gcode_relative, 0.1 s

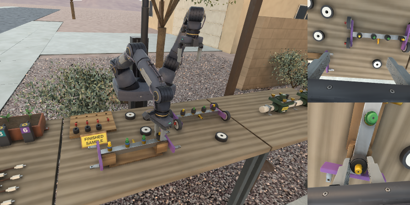R 649 -125 98, 0 0 -100, -94 -33 0, 31. L 430 114 408, 0 0 -100, 0 100 0, 110. Base. Camera 1260 -419 641, -82 34 -47, 35 93 6

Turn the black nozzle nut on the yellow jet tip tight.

T1 G91 G1 X0.0 Y0.0 Z0.0 A0.0 B0.0 C-12.1 S0.0
